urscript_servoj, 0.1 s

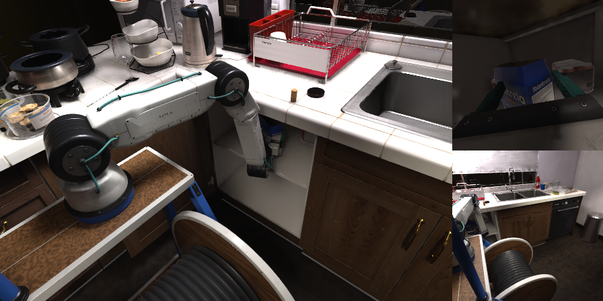R joints 105 81 88 -35 -89 7, 164 -777 671, 34 -93 15, -94 -35 0, 98. Camera -404 108 1410, 55 -56 -63, -75 -66 -7
servoj([1.8369, 1.4072, 1.5276, -0.6125, -1.5542, 0.1154])
rq_move(28)

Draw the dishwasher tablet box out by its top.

servoj([1.7894, 1.3983, 1.5812, -0.4527, -1.5834, 0.0736])
